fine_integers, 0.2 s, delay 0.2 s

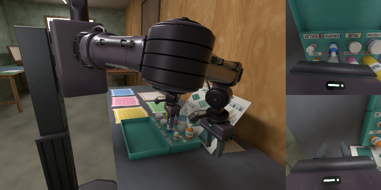R 431 -420 142, 10 -2 -99, 18 98 0, 45. L 452 -131 86, 0 0 -100, 29 96 0, 27. Base. Camera 2 -699 493, 42 85 -32, 90 -44 1
43054,-42018,14222,2759,30270,-150,4546,45224,-13126,8627,-4595,-31067,-17,2694,0,0,0

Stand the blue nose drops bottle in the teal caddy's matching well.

43062,-42016,14221,2759,30271,-159,4546,45134,-13167,6881,-4598,-31061,-26,2434,0,0,0
